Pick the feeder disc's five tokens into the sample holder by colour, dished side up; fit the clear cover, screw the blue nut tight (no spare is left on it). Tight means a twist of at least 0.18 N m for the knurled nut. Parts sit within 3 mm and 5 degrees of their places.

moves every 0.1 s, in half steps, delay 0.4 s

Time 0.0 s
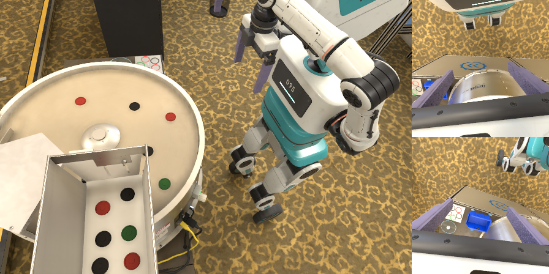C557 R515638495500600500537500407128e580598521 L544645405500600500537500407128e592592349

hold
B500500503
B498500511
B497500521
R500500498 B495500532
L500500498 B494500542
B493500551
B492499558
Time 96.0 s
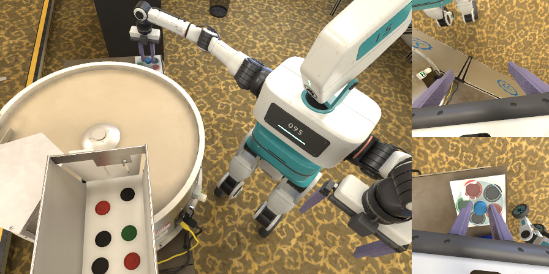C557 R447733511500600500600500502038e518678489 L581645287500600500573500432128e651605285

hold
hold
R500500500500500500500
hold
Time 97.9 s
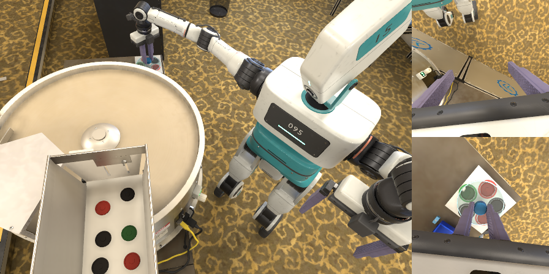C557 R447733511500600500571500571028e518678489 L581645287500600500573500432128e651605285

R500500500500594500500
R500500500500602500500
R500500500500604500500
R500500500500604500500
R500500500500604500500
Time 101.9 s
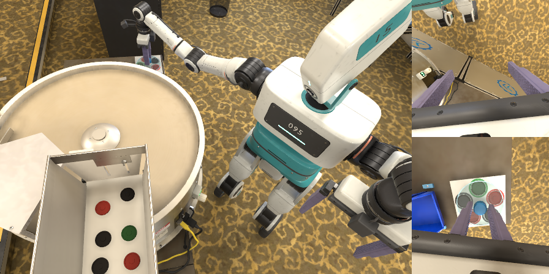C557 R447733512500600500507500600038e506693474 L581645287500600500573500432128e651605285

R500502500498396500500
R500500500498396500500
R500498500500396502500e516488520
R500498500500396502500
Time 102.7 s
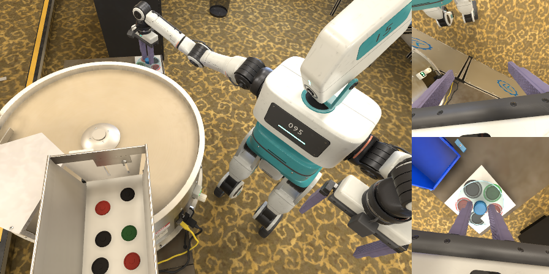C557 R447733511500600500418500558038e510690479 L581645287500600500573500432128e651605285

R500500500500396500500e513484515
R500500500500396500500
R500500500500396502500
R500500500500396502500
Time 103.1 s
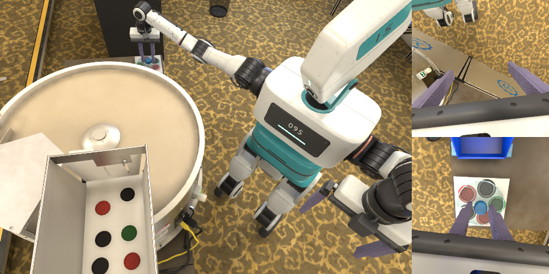C557 R447733511500600500402500482038e513688482 L581645287500600500573500432128e651605285

R500500500500396500500
R500500500500396500500
R500500500500396500500e506482510
R500500500502396500500
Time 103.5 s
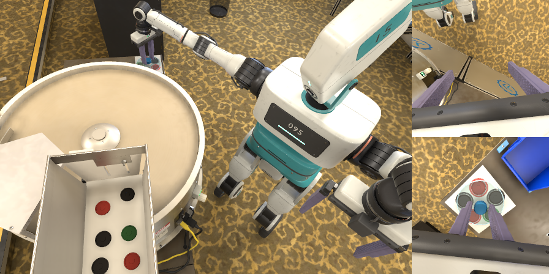C557 R447733511500600500444500417038e515685485 L581645287500600500573500432128e651605285

R500500500502396500500
R500500500500396500500
R500498500500396500500
R500500500500396502500
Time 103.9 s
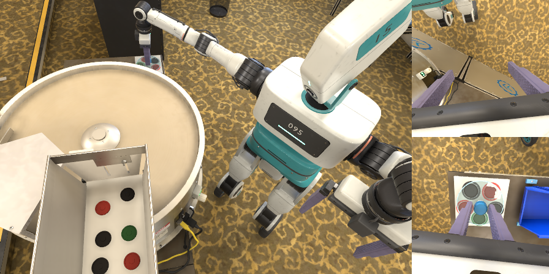C557 R447733511500600499520499402038e516682487 L581645287500600500573500432128e651605285

R500500500500396502500
R500500500500396500500
R500500500500396500500e499502498
R500500500500396500500e497510495
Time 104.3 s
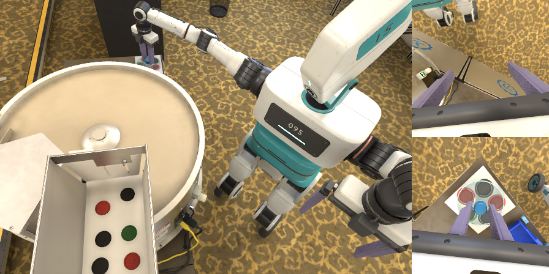C557 R447733511500600500584500445038e517679488 L581645287500600500573500432128e651605285

R500500500500396500500
R500500500500420500500
R500500500500462502500
R500500500
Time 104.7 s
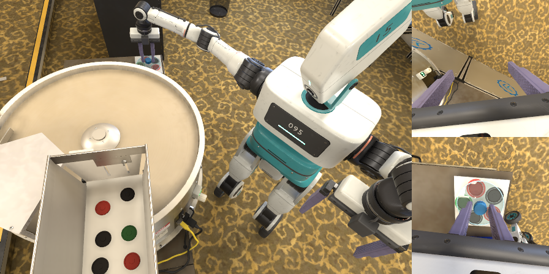C557 R447733511500600499598500521038e517678489 L581645287500600500573500432128e651605285

R500500500500500500500
hold
R500500500500500500462
hold
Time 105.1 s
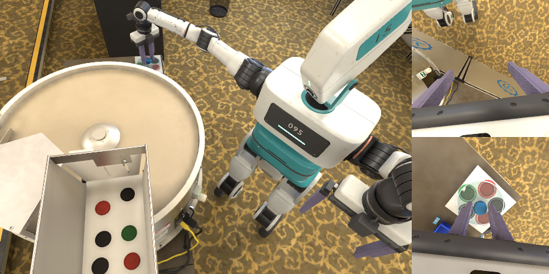C557 R447733511500600499571500570038e518678489 L581645287500600500573500432128e651605285

hold
hold
hold
hold
R500502500
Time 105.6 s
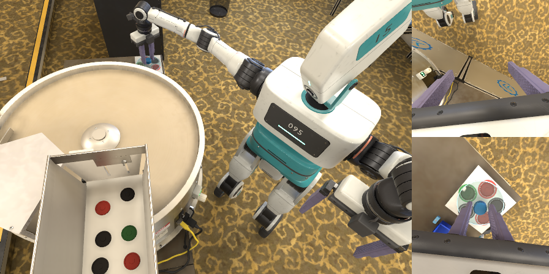C557 R447733511500600499571501570038e518678489 L581645287500600500573500432128e651605285

R500506500
R500508500500524500500
R500508500500566498500
R500508500500596498500
R500508500500604498500
R500508500500606500500
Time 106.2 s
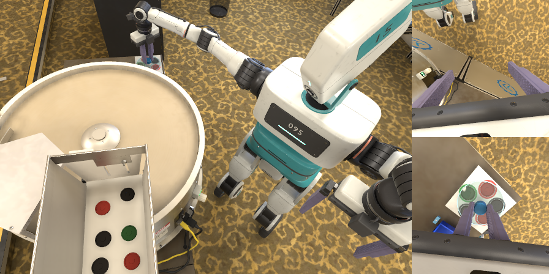C557 R447733511500600499571501570029e517678489 L581645287500600500573500432128e651605285

R500508500500606500500
R500508500498606500500
R500508500498606500500e495508495
R500508500498606500500
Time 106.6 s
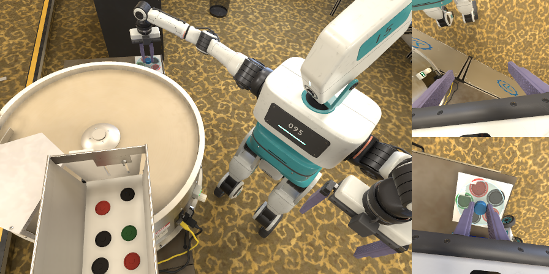C557 R447733511500600500599500516029e517681488 L581645287500600500573500432128e651605285

R500508500498606500500
R500508500498606500500
R500508500498606500500
R500508500498606500500
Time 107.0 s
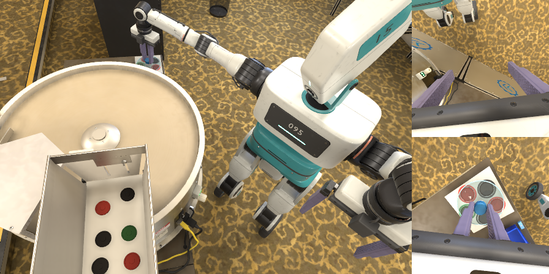C557 R447733511500600500581500441029e516684486 L581645287500600500573500432128e651605285

R500508500498606500500
R500508500498606500500
R500508500498608500500
R500508500498608500500e493512488
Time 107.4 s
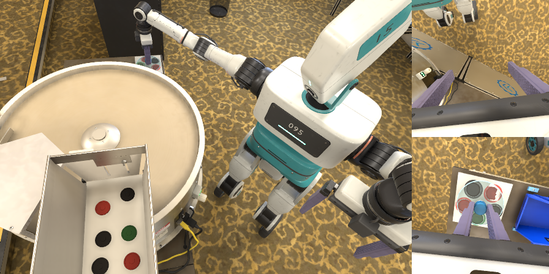C557 R447733511500600501515501401029e514686484 L581645287500600500573500432128e651605285

R500508500498606501500
R500508500498606501500
R500508502498608500500
R500508500498610500500
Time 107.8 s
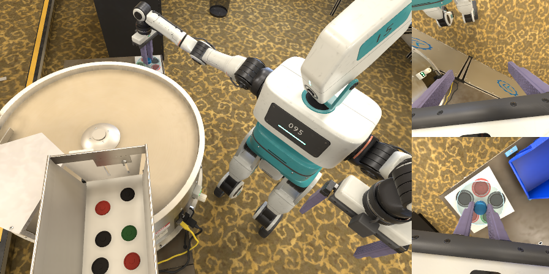C557 R447733511500600501440501420029e511689480 L581645287500600500573500432128e651605285

R500506500500610500500
R500506500500586500500
R500506500500544500500
hold
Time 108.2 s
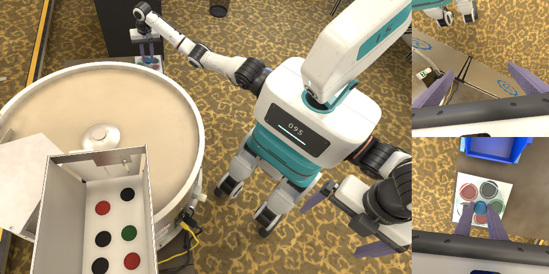C557 R447733511500600500401500485029e509692477 L581645287500600500573500432128e651605285

hold
R500506500498504500531
hold
hold
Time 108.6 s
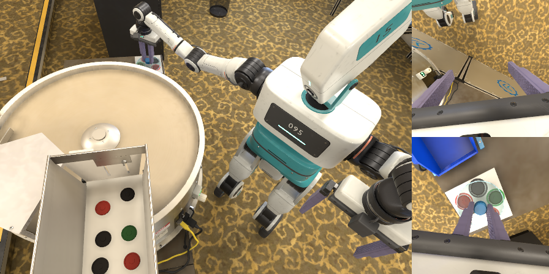C557 R447733511500600500409500541029e506693474 L581645287500600500573500432128e651605285

hold
R500502500500502500500
hold
R500496500e506496508
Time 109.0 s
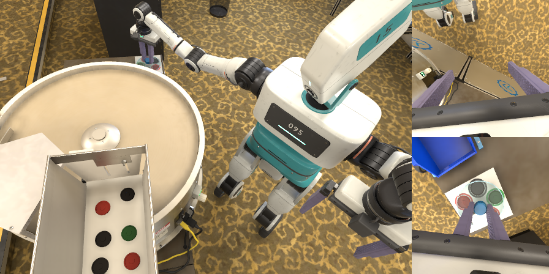C557 R447733511500600500409500542029e506693474 L581645287500600500573500432128e651605285

R500474502e515478524
R501446502e522456540
R500426500e524436547
R500416500e521422544
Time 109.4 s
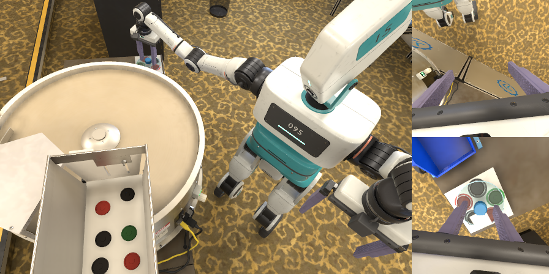C557 R447734511500600500410500543060e506694474 L581645287500600500573500432128e651605285

R498420500e511422533
R499432498e507434522
R500458498e502462511
R500482500e500486502
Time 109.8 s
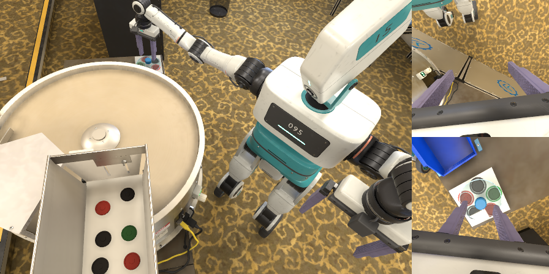C557 R447724512500600500410500543060e510685482 L581645287500600500573500432128e651605285

Re504496501
hold
hold
hold
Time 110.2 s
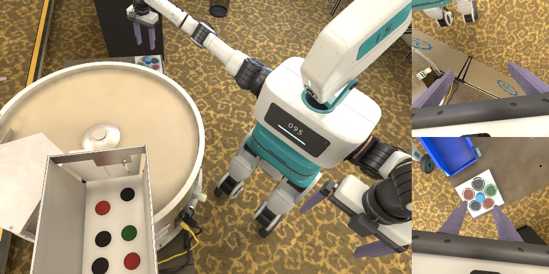C557 R447709511500600500410500543060e512671487 L581645287500600500573500432128e651605285

hold
hold
hold
hold
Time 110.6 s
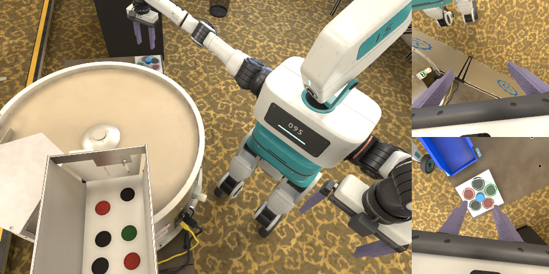C557 R447709511500600500410500543060e512671487 L581645287500600500573500432128e651605285

hold
hold
hold
hold
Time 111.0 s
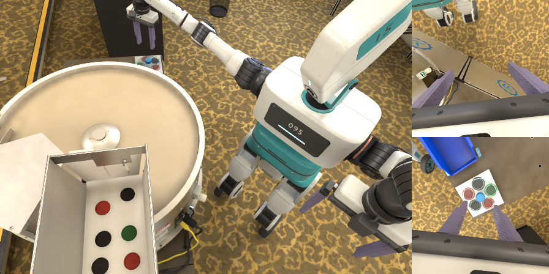C557 R447709511500600500410500543060e512671487 L581645287500600500573500432128e651605285

hold
hold
hold
hold
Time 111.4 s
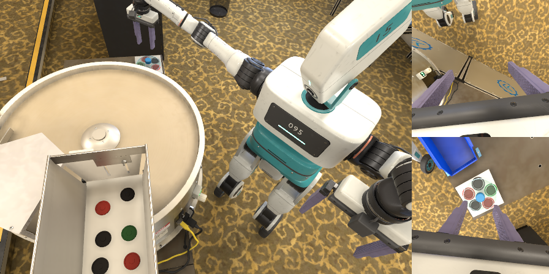C557 R447709511500600500410500543060e512671487 L581645287500600500573500432128e651605285

done
